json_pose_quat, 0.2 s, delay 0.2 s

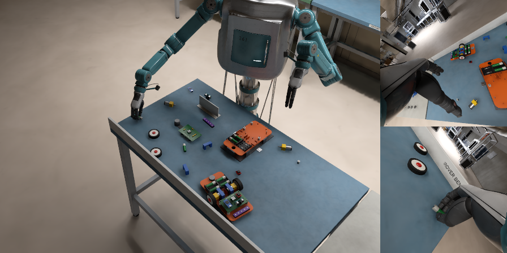R 536 -484 15, 3 -1 -100, 100 -5 3, 10, tips 16 37 122, 23 62 124, 6 62 124. L 467 279 327, 0 0 -100, -100 0 0, 96, tips 15 12 123, 21 -106 124, 4 -106 125. Base. Camera 1836 347 1389, -67 -27 -69, -37 93 0
{"right": {"position": [0.536, -0.484, 0.015], "rotation": [0.014, 0.724, 0.689, 0.010], "gripper": 0.010, "thumb": [0.016, 0.037, 0.122], "index": [0.023, 0.062, 0.124], "middle": [0.006, 0.062, 0.124]}, "left": {"position": [0.467, 0.279, 0.327], "rotation": [0.000, -0.707, 0.707, 0.000], "gripper": 0.096, "thumb": [0.015, 0.012, 0.123], "index": [0.021, -0.106, 0.124], "middle": [0.004, -0.106, 0.125]}, "base": [0.000, 0.000, 0.000]}

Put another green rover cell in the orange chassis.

{"right": {"position": [0.535, -0.484, 0.024], "gripper": 0.000, "thumb": [0.016, 0.043, 0.121], "index": [0.023, 0.058, 0.123], "middle": [0.006, 0.058, 0.123]}}
